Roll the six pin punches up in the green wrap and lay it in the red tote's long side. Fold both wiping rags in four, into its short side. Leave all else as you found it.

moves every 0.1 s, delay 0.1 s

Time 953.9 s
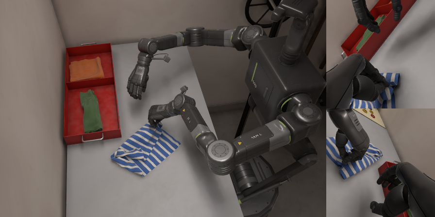C552 R475780491495599487462486408040t515519624i521574626m504575626r487575622l472576609e543756566 L494794462491600503595510472000t513456622i521456623m503449627r488453622l472451609e550736379

L509491489500505501500
L509493487500505500500
L509497486500505500500
L510500486500506500500
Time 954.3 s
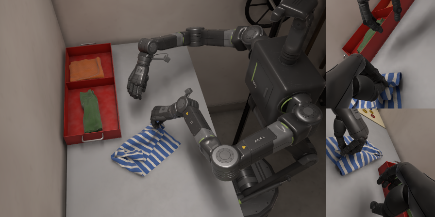C552 R475780491495599487462486408040t515519624i521574626m504575626r487575622l472576609e543756566 L497791457490599504593510465000t513456622i521456623m503449627r488453622l472451609e553734372

L509503486500505499500
L509505486500505499500e508497486
L509506487500505499500
L509506487500505500500
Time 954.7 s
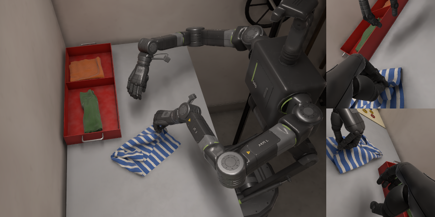C552 R475780491495599487462486408040t515519624i521574626m504575626r487575622l472576609e542757566 L500793452491600504590510458000t513456622i521456623m503449627r488453622l472451609e556734366

L508506486500504500500
L508506487500504499500
L506504492
L503501497500501500500
